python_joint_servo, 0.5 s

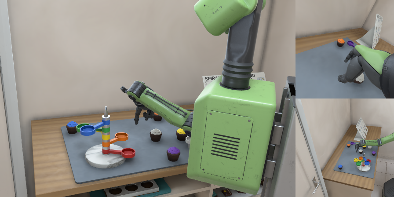R joints 23 42 91 -111 100, 484 -537 92, 23 -9 -97, -37 -93 0, 34, tips 15 13 124, 15 80 125, 7 43 74, -10 40 66. Torso joints 718. Base. Camera 8 684 671, 33 -88 -34, -93 -36 5
arm.servo_j([0.407, 0.741, 1.582, -1.933, 1.751])
arm.gripper.move(0.034)
arm.move_thumb(0.015, 0.013, 0.124)
arm.move_index(0.015, 0.080, 0.125)
arm.move_middle(0.007, 0.043, 0.074)
arm.move_ring(-0.010, 0.040, 0.066)
torso.move(0.718)
base.move(0.000, 0.000, 0.000)

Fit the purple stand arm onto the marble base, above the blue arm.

arm.servo_j([0.417, 0.744, 1.588, -1.947, 1.744])
arm.gripper.move(0.033)
arm.move_thumb(0.015, 0.014, 0.124)
torso.move(0.704)
